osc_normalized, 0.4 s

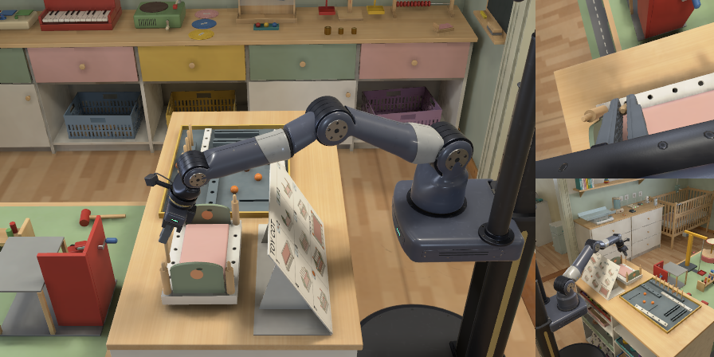R 789 198 175, 42 -1 -91, -1 -100 1, 9. Base. Camera 509 1391 1196, 1 -81 -58, -100 0 -2

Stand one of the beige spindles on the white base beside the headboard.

[-0.006, 0.073, -0.174, 0.003, -0.004, 0.012, 1.00, 0.000, 0.000, 0.000]
